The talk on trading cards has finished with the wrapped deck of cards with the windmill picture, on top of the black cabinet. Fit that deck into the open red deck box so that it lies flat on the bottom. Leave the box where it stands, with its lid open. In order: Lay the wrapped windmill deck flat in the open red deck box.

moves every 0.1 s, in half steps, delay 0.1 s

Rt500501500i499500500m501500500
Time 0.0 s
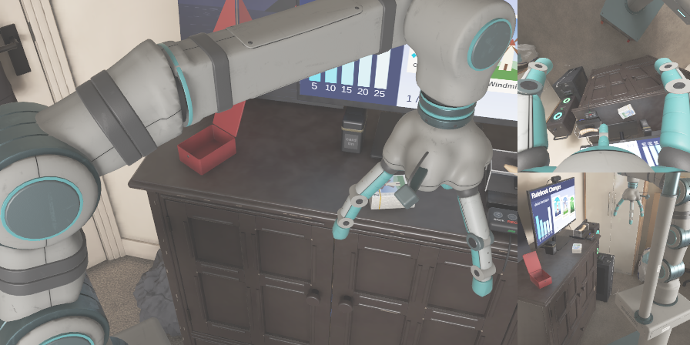C541 R547638383500600500452500587185t500394679i591553679m409553679e447578346

R501506510t500512500i490494500m510494500
R500514526
R499526542t500511499i491495499m509495499
R499534557501498503500t500507499i491495499m509495499
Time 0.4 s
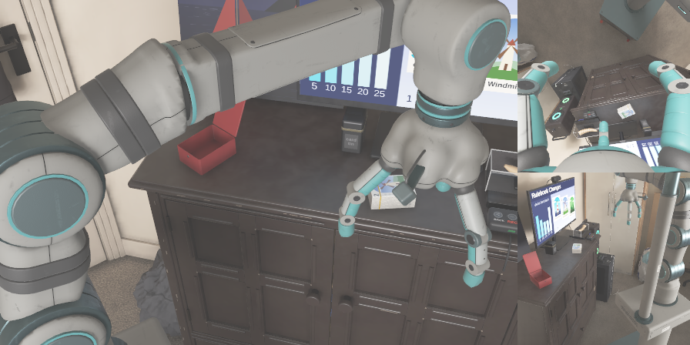C541 R547640387500600500452500587169t500405679i582547679m418547679e448578346

R500540565t500506500i490495500m509495500
R499542567t500506500i490494500m510494500
R498540565t500506500i489494500m511494500
R499540564502498501500t500507500i490494500m510494500
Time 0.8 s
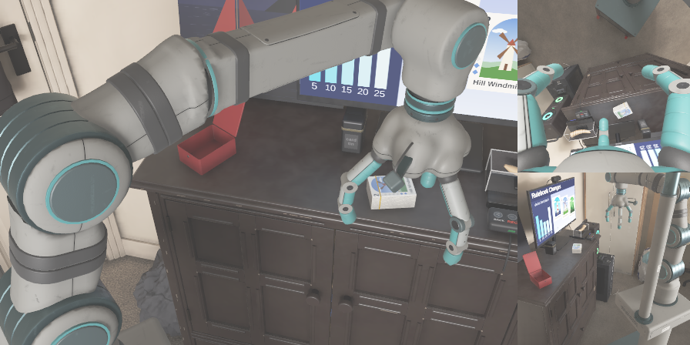C541 R546649401499600499451500587148t500413679i571541679m429541679e452579351

R500540565t500507500i490494500m510494500
R500542565501500503500t500508500i490494500m510494500
R499542564t500509500i490494500m510494500
R499542564502498501500t500509500i491495500m509495500
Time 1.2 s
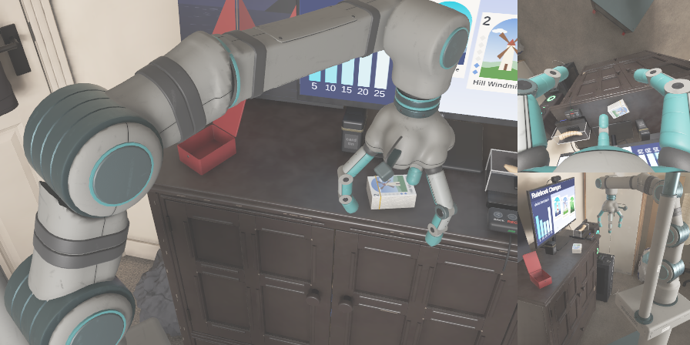C541 R546657414497600499450499587127t500421679i560535679m439535679e458581357

R500540565t500509500i496497500m504497500
R500540565t500509500i497498500m503498500
R498540565502498501500t500510500m502499500
R498540565t500503500i494496499m507496499
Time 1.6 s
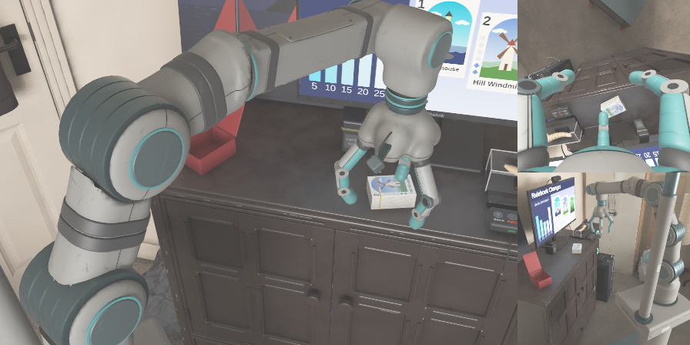C541 R546668431497600499449499586106t500434679i553530679m447530679e463584365

R498540565501500503500t500511498i482490496m518490496
R500540565t500505499i494497499m506497499
R499540567502498501500t500502500i505503501m495503501
R499536567
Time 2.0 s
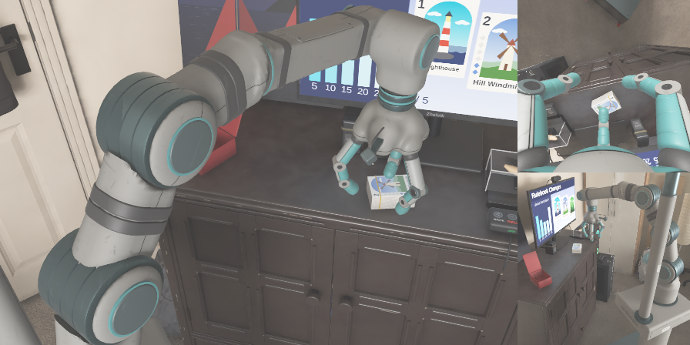C541 R545676444495600499449498586082t500443678i541524677m459524677e469589375

R499536567t500498501
R500536569502500501500
R499534567
R499530564502498501500
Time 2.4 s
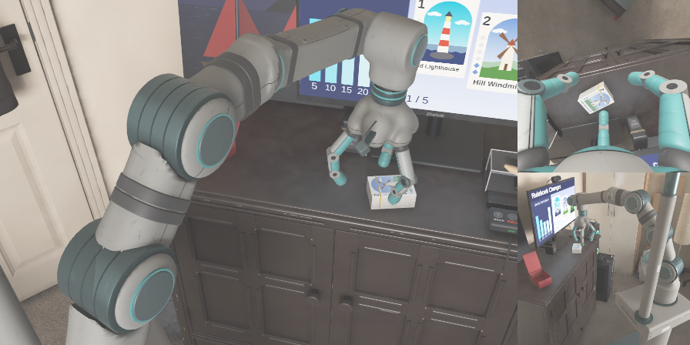C541 R545684459494600499448498586099t500440679i551530679m449530679e474596386

R500522555502498501500
R501516542
R500508526
hold
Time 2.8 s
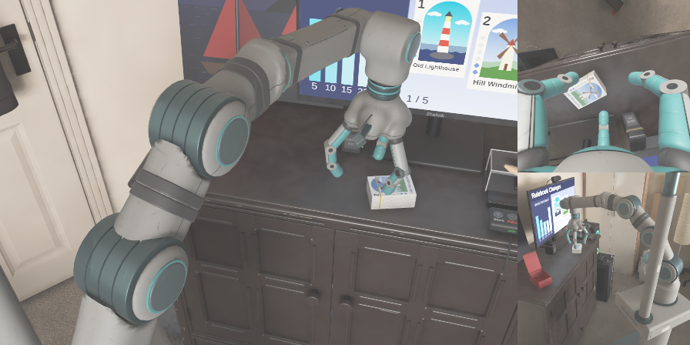C541 R545690472493600499448497585099t500440679i552530679m449530679e477604395

hold
hold
hold
R501518498t500505500i496498500m504497500
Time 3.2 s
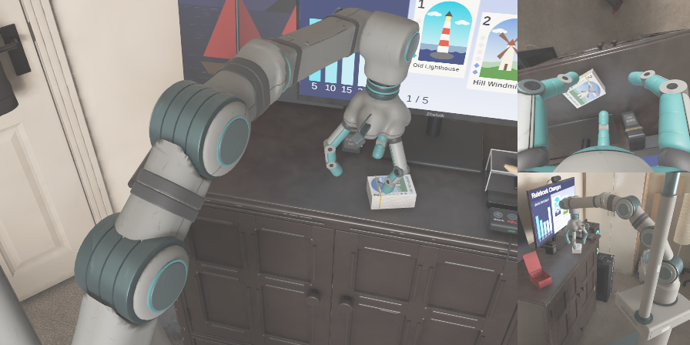C541 R545690473493600500448497585099t500440679i552530679m449530679e477605396

R501536498
R498542499t500505500i496497500m504498500
R497532501502500501500t500505500i496497500m504498500
R498524499t500502500i498498500
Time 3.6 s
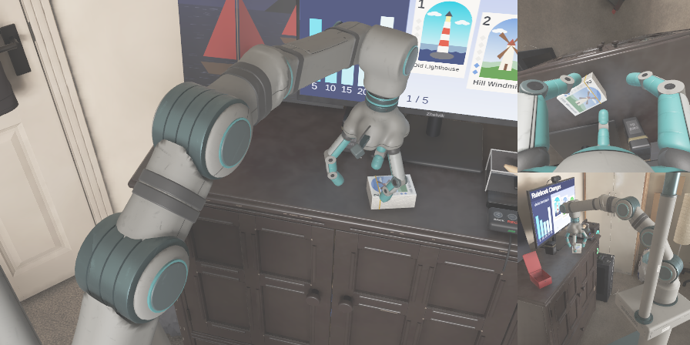C541 R545696472493600499448497585091t500445679i548528679m452527679e478606396

R500518500t500505499i493496499m507496499
Rt500502500i497499500m503499500
R500502500t500506499i492496498m507496498
Rt500504500i496498500m504498500
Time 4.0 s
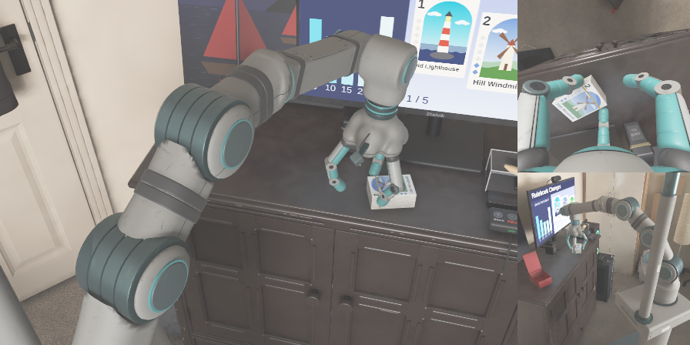C541 R545701473493600500448496585080t500450678i543525678m457525678e478607397

Rt500511500i490494500m510494500
Rt500504501i499499501m501499501
Rt500502499i498499499m503498499
Rt500504497i495497497m508494496
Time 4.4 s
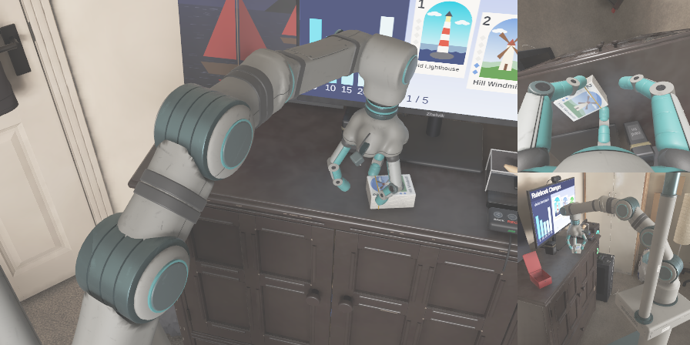C541 R545700472493600500448496585069t500455679i536521678m461523679e478606397

Rt500507496i491495496m511492495
R500498500
R500492500t500510498i493496499m510491497
R500484500m508490497
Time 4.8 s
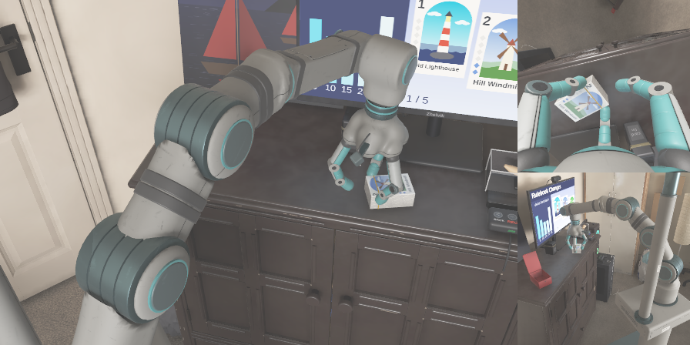C541 R545700472493600500448496585062t500455677i529517675m465524677e478607397

R500474500t500510498m508489497
R500470500m508488497
R500472500
R500478500
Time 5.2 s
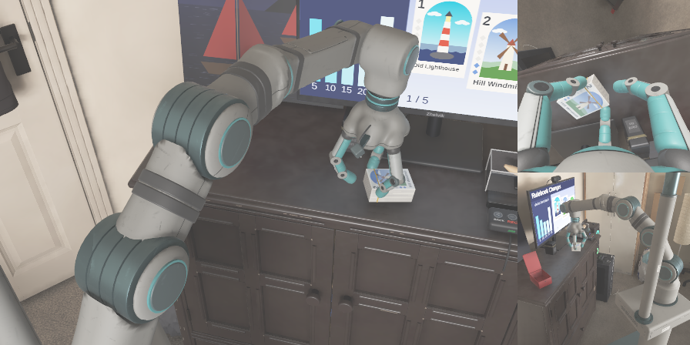C541 R545695472493600500448496585059t500455678i526515675m465524678e478605396

hold
R500496500m507487496
hold
hold
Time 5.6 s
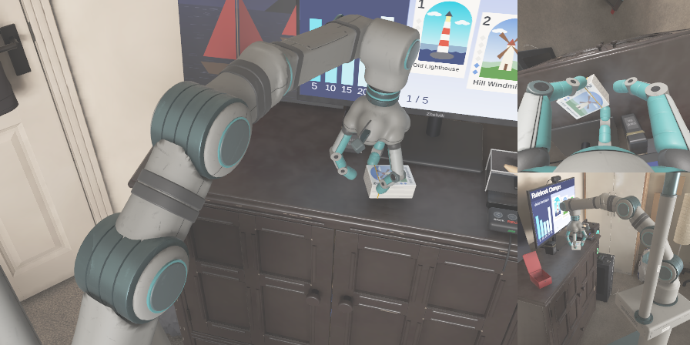C541 R544693472493600500448496585059t500455678i526515675m465524678e477605396

R481484507500496500500
R458468513500490500500
R434456521499484502500
R415454523498482503500m507486496
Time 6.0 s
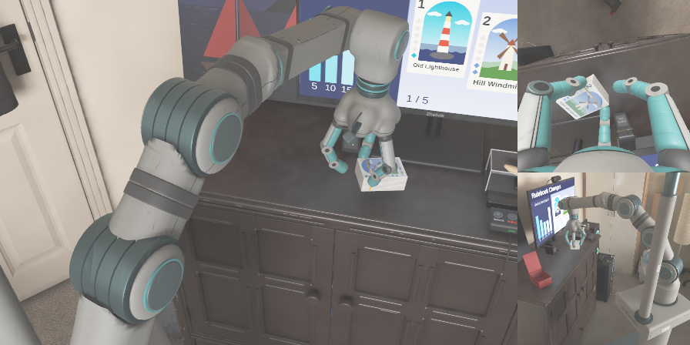C541 R538689474492600500443496582059t500455678i526515675m464524678e475603395

R405454524499480502500
R403460524499480502500
R400466525498480503500
R400470525498480503500
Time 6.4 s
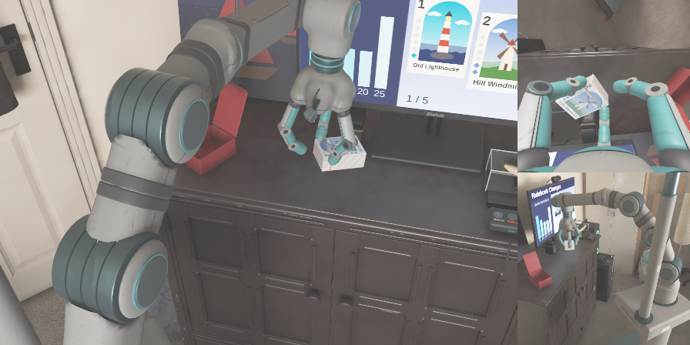C541 R517679480491600497431496573059t500455678i526515675m464523678e465598393

R400472525498478503500
R399478527499478504500
R398480528499480504500
R399484529498480503500
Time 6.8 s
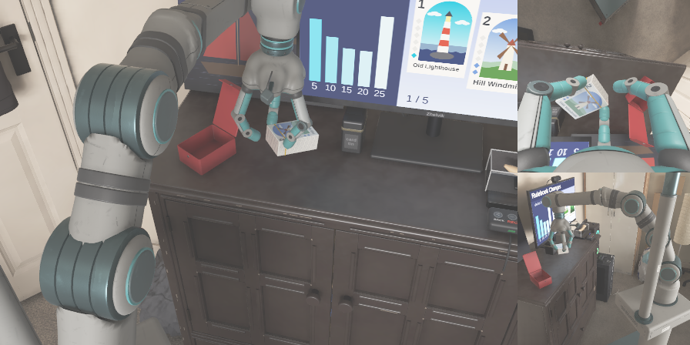C541 R494674485490599495420495560059t500455678i526515675m464523678e457595393

R398490531498480503500
R398496531498480503500
R399502537499480502500
R403510539499480502500
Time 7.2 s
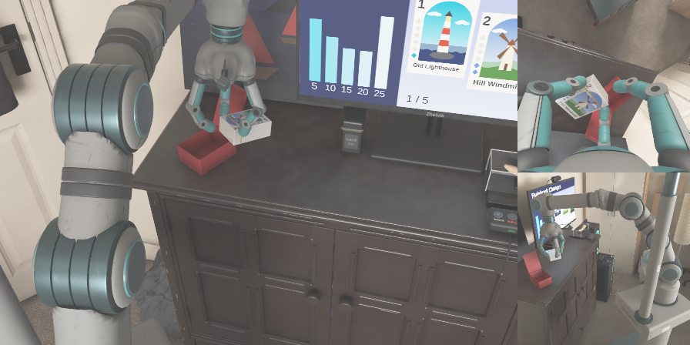C541 R471672492490599491412495547059t500455678i526515675m463523678e449596396

R415526542498480503500
R431536546499482504500
R460542539501486503500
R486536529501490503500
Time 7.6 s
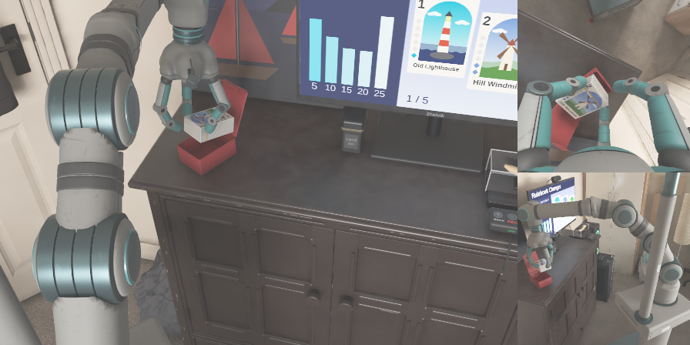C541 R453679502490599488406494534059t500455678i526515675m463523678e443602404

R499522516499494502500
hold
R501498498503500499500m507486496
hold
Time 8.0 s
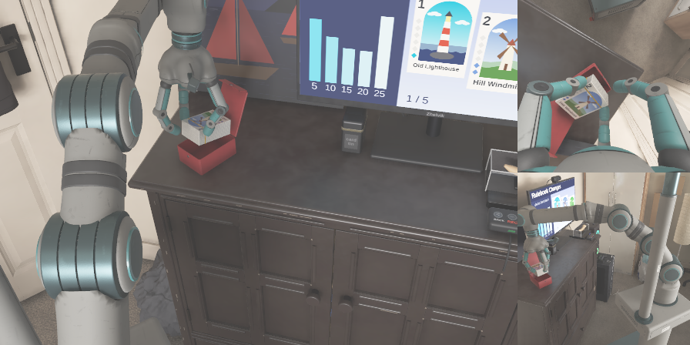C541 R452683504489599487405494530059t500455678i526515675m463523678e442607409

hold
hold
hold
R497494501498496503500
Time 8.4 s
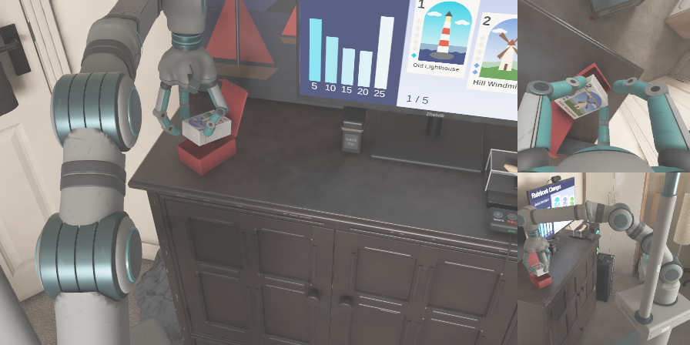C541 R452683504489599488405494530060t500455678i526515675m462522678e442606408

R496494499496492507500
R498502499497494505500
R500512500
R500520500
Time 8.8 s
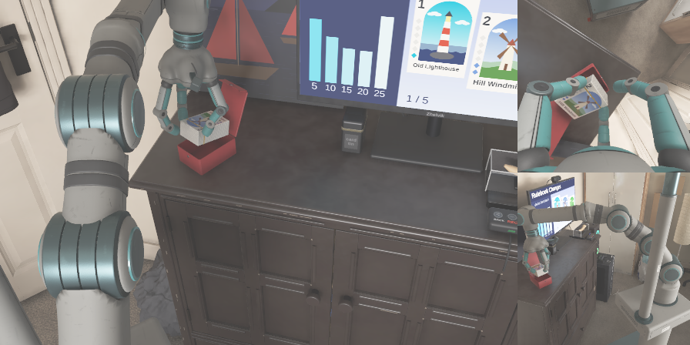C541 R452683504487598485404491526060t500455678i526515675m462522678e442608410

R500530500
R500532500
R500530500
R500524500
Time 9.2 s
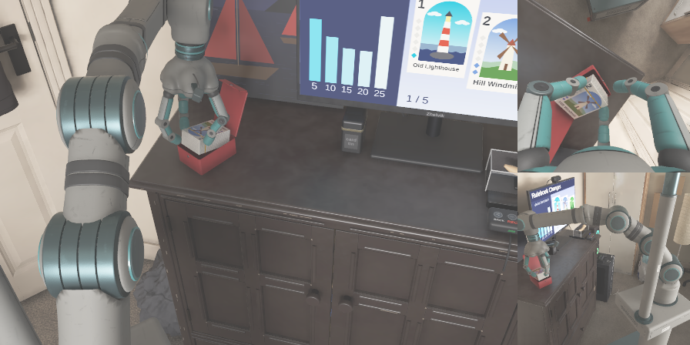C541 R452689504487598485404491527060t500455678i526515675m462522678e443609410

R501520498
R500512500
R500506500
R500502500
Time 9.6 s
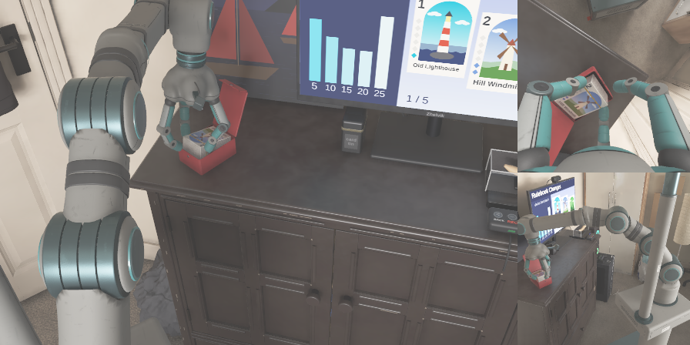C541 R452693504487598485404491527060t500455678i526515675m462522678e443609411

hold
hold
Rt500507498m507491497
Rt500502499m502497499
Rt500499500i501501500m499500500
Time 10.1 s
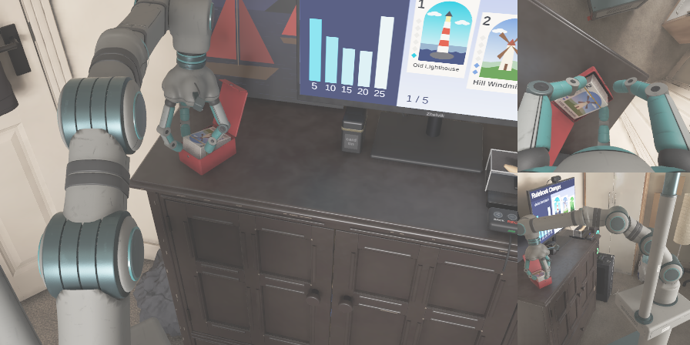C541 R452694504487598485404491527060t500455678i526515675m462522678e443609411

Rt500497500i503502500m497501500
hold
Rm498501500
R498498499t500501500i509505502
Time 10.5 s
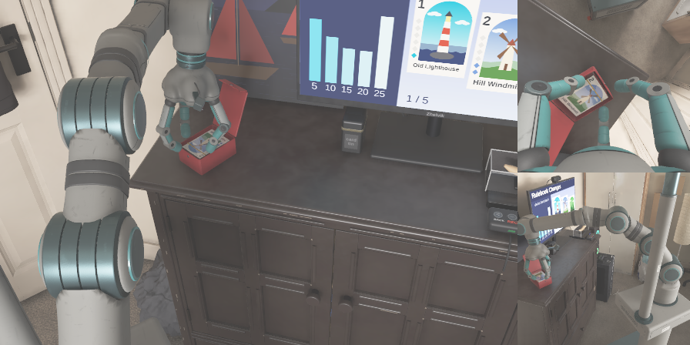C541 R452694504487598485404491527066t500451678i528516675m460523678e443609411

R499486497499498502500i510506503
R501470496t500496500i515509503m495503500
R500450486t500492500i513508502m493504500
R497436472i510506501
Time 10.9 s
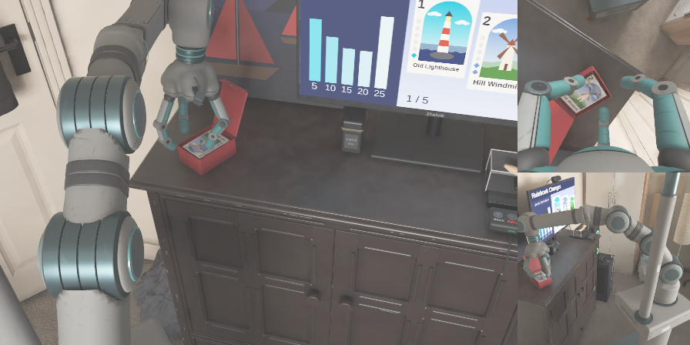C541 R452689503486598484404491526078t500450678i540523678m457525679e443609410

R496434452
R495440435
R497454436
R498470448
